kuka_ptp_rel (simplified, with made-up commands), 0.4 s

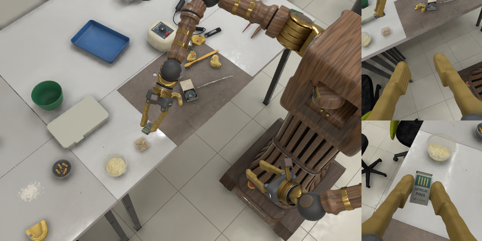R joints 120 74 43 102 76 23 31, 562 -413 126, 73 20 -66, 17 -98 -11, 25. L joints 131 12 31 94 35 -46 65, 468 -28 230, -14 -81 -57, -98 19 -4, 36. Torso joints 322. Camera 912 74 1272, -34 -33 -88, -70 71 1

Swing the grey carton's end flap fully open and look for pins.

R: PTP_REL {A1 -6.20, A2 3.40, A3 8.52, A4 0.91, A5 30.48, A6 1.52, A7 -41.52}
R: GRIP(21.7)
L: PTP_REL {A1 -1.58, A2 -4.53, A3 2.31, A4 -3.16, A5 1.98, A6 2.37, A7 2.27}
L: GRIP(22.3)
